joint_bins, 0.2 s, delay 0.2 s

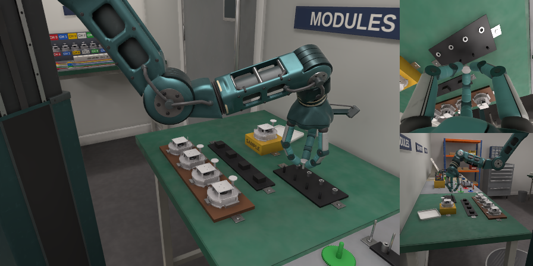R joints -30 24 83 31 -81 130, 465 286 78, 0 0 -100, -14 -99 0, 16, tips 0 -17 152, 14 8 152, -13 8 152. Torso joints 749. Base. Camera 503 -364 429, -39 82 -42, 91 42 -2

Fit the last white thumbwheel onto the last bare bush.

108 110 159 123 122 141 1 128 128 128 128 128 128 128 128 128 128 128 128 128
